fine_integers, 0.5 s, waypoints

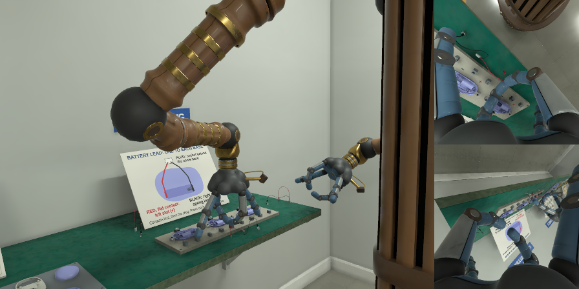R 386 -246 941, 44 71 -54, 29 46 84, 12, tips 0 -16 163, 146 0 158, 0 16 163, -146 0 158. L 435 131 910, 0 0 -100, -100 0 0, 0, tips 0 7 165, 129 0 170, 0 -8 165, -129 0 170. Base. Camera -320 846 1302, 74 -66 -13, -67 -74 -4
38640,-24644,94102,6984,24537,13320,1160,0,-1554,16260,14566,1,15795,2,1566,16300,-14574,1,15787,43500,13090,91012,22224,-22191,-71,0,0,671,16455,12918,0,16989,25,-792,16451,-12909,1,17036,0,0,0

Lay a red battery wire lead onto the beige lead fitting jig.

38636,-24637,94104,6988,24535,13329,1149,0,-1593,16268,14553,2,15770,2,1580,16279,-14552,2,15771,43526,13013,90658,21961,-21931,575,24,0,235,16115,12983,0,16987,22,-200,16023,-12903,0,17042,12,-2,-1
